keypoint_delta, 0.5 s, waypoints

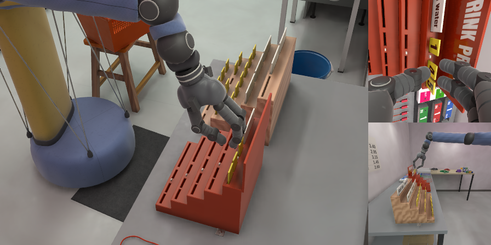R 61 796 778, 39 91 -14, 86 -42 -30, 12, tips 0 -10 175, 15 25 178, -15 24 178. Base. Camera 1054, -3 69 72, 100 4 0

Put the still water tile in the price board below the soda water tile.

R551515683500499501492503503t500500500i500500500m500500500 B500500500
